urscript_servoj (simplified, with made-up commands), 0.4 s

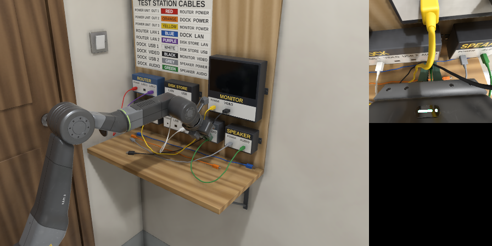R joints 8 31 55 7 49 -11, 744 -134 910, 71 0 -71, 1 -100 1, 10. Torso joints 125. Base. Camera -201 -777 1426, 72 58 -37, 63 -78 0
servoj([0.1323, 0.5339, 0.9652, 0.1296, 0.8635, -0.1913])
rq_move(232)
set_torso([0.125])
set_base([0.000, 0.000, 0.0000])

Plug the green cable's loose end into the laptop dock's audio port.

servoj([0.1277, 0.5631, 0.9254, 0.1221, 0.8700, -0.1813])
rq_move(255)
set_base([0.000, 0.000, -0.0001])
